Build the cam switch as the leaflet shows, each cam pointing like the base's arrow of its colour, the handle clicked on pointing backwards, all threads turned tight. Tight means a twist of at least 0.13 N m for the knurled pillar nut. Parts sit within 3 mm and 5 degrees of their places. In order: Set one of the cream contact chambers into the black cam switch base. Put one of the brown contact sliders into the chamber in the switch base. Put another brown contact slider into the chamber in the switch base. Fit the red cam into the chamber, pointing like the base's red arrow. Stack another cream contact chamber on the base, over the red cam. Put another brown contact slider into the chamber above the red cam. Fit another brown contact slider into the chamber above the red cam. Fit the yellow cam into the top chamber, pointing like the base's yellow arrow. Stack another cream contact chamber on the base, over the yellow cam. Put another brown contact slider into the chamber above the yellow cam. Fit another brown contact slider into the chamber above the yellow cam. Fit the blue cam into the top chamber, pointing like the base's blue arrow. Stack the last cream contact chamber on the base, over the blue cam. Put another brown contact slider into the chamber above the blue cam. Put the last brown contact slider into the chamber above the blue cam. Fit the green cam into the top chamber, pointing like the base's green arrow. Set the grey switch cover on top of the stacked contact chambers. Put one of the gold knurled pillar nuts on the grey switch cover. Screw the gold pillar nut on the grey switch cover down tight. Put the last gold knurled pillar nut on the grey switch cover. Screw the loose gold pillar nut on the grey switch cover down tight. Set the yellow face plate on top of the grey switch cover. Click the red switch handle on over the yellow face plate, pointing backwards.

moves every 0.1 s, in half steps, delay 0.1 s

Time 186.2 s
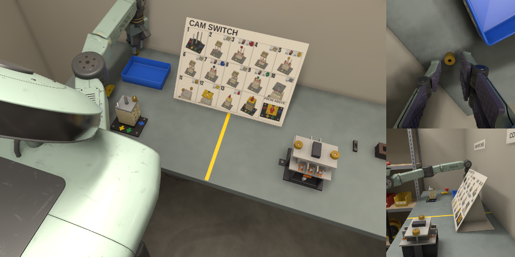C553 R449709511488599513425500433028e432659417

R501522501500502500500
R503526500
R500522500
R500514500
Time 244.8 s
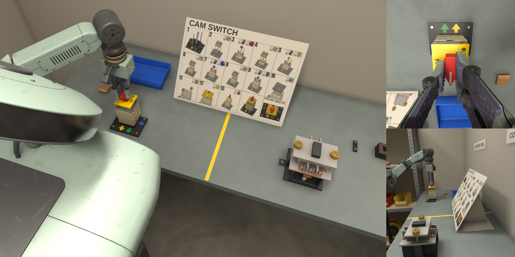C553 R453681418500600500405500532013e378643373

R499504501
R499500501
hold
R499498501
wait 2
R499498501500500500510
R499498501500500500509
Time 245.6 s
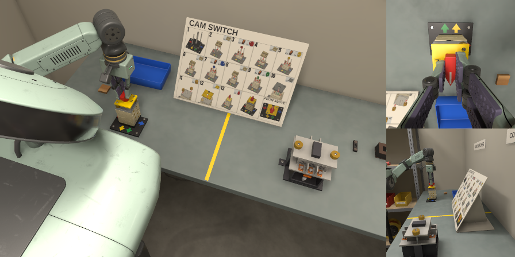C553 R453681418500600500405500532013e378644373

hold
hold
R501484499
R501458499
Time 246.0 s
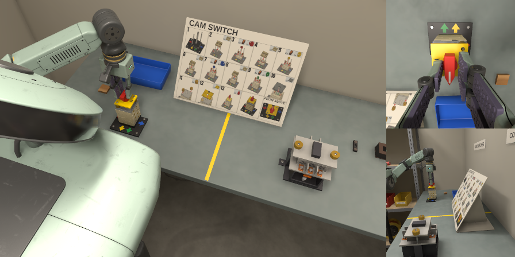C553 R453681418500600500405500532022e378643373

R500436492500500500538e509466492
R500426476e507460483
R500432455e500464473
R499444433e493474466
